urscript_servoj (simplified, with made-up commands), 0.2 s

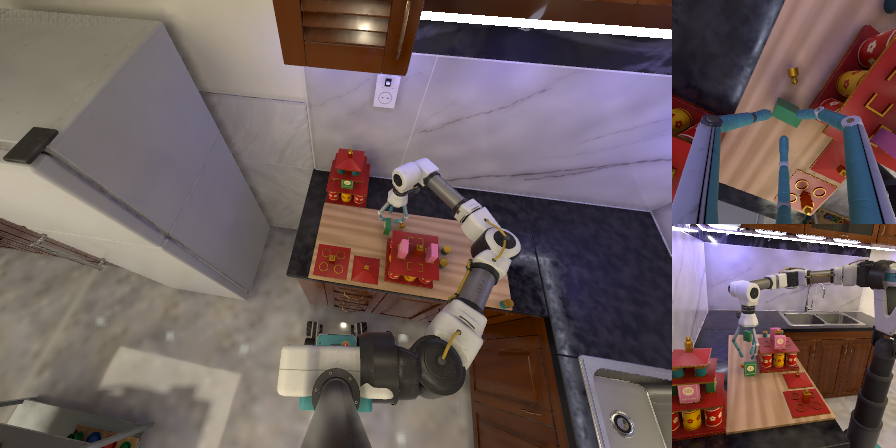R joints 79 43 -86 74 -97 84 40, 603 -234 125, -1 0 -100, -99 14 1, 44, tips 0 -28 200, 24 14 199, -25 14 199. Torso joints 476. Base. Camera 43 -7 1132, 46 2 -89, 2 -100 0
servoj([1.3795, 0.7562, -1.5078, 1.2997, -1.6856, 1.4726, 0.6904])
rq_move(191)
set_thumb([0.000, -0.028, 0.200])
set_index([0.024, 0.014, 0.199])
set_middle([-0.025, 0.014, 0.199])
set_torso([0.476])
set_base([0.000, 0.000, 0.0000])

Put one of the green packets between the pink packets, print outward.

servoj([1.3492, 0.7456, -1.5161, 1.2816, -1.7071, 1.4298, 0.6455])
rq_move(190)
set_middle([-0.025, 0.015, 0.199])
set_base([0.000, 0.000, 0.0001])
